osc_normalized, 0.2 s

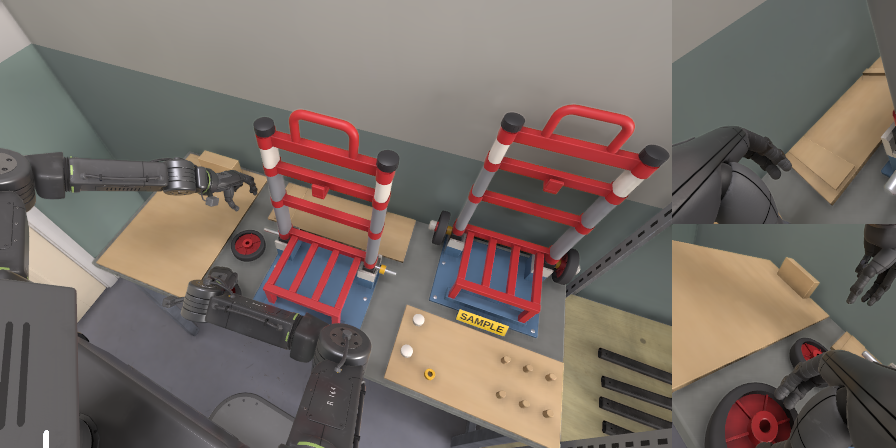R 352 209 52, -6 12 -99, 91 42 0, 39, tips 13 13 104, 20 65 105, 6 65 105, -8 34 55, -18 33 50. L 573 274 134, 8 -18 -98, -98 15 -11, 51, tips 13 -8 104, 20 -71 106, 5 -72 105, -9 -34 55, -18 -33 50. Base. Camera 162 -223 890, 50 27 -83, 47 -88 0

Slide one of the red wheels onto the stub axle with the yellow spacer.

[0.000, 0.007, -0.053, 0.000, 0.000, 0.000, 0.03, 0.000, 0.000, 0.000, 0.000, 0.000, 0.000, 0.000, 0.000, 0.000, 0.000, 0.000, 0.000, 0.000, 0.000, 0.000, 0.000, 0.000, 0.000, 0.000, 0.000, 0.000, -0.27, 0.000, 0.000, 0.000, 0.000, 0.000, 0.000, 0.000, 0.000, 0.000, 0.000, 0.000, 0.000, 0.000, 0.000, 0.000, 0.000, 0.000, 0.000]
